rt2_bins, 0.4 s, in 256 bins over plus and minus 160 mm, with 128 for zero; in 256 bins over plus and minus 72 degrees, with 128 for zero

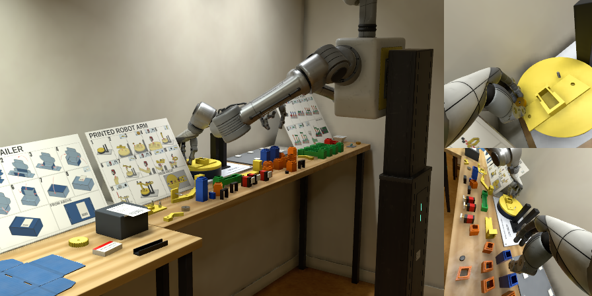R 527 -156 192, 0 0 -100, 67 75 0, 43, tips 14 21 134, 26 80 135, 7 80 135, -11 43 71. L 702 242 86, -1 2 -100, -100 9 1, 18, tips 16 -34 134, 25 -70 135, 6 -66 134, -11 -44 64. Base. Camera -759 2057 604, 57 -80 -20, -82 -58 0

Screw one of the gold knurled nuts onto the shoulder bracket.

0 128 129 128 128 128 128 149 128 128 128 128 128 128 128 128 128 128 128 128 128 129 128 128 128 79 212 127 140 131 129 121 130 128 123 129 128 129 129 128 128 128
